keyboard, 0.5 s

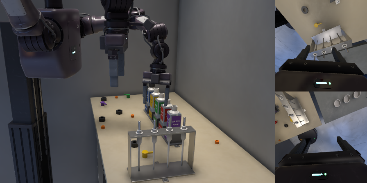R -55 184 739, 0 100 0, -8 0 -100, 110. L 74 367 1048, -7 97 -24, 96 0 -29, 77. Base. Camera 634, 0 29 96, 100 -1 0

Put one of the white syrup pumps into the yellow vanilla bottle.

L> a52 r3 s93 k13 q25 j1
